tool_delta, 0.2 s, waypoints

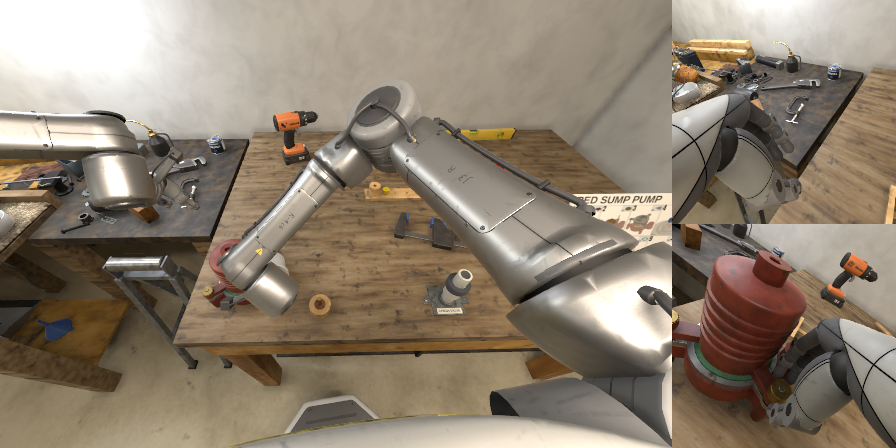R -179 602 312, -14 99 6, -21 -9 97, 31, tips 15 27 134, 26 74 135, 7 74 135, -11 43 71. L -370 428 445, 24 91 35, 83 0 -56, 31, tips 15 -27 134, 25 -75 135, 7 -74 135, -11 -44 71. Base. Camera 689, 0 76 65, 100 0 0

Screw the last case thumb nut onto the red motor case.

R500500500500500501501t500500500i500499500m500500500r500500499 L500500500500500500499t500500500i500500500m500499500r500500500 B500500500
